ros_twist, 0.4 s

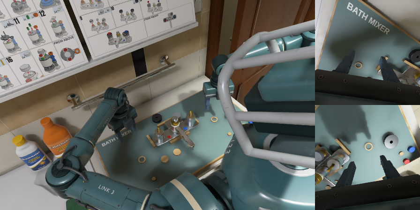R 412 -178 961, 1 0 -100, -41 -91 0, 61. L 511 200 940, 0 0 -100, 29 -96 0, 61. Base. Camera -57 310 1661, 63 -29 -72, -50 -86 -9

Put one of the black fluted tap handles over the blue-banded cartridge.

right_twist: {linear: {x: -0.042, y: -0.166, z: -0.116}, angular: {x: 0.01, y: 0.01, z: 0.22}}
right_gripper: {position: 0.061}
left_twist: {linear: {x: 0.000, y: 0.000, z: 0.000}, angular: {x: 0.00, y: 0.00, z: 0.00}}
left_gripper: {position: 0.061}
cmd_vel: {linear: {x: 0.000, y: 0.000}, angular: {z: 0.000}}
